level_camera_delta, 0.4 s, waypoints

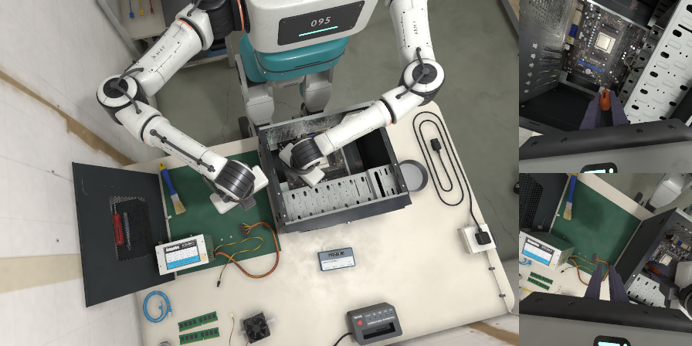R -51 819 115, 0 100 0, 83 0 56, 16. L 107 950 207, 0 100 0, 71 0 -70, 20. Base. Camera 1802, -1 97 22, 100 1 0

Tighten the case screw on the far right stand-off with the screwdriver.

R500501500 L500497500500484500480 B500500500
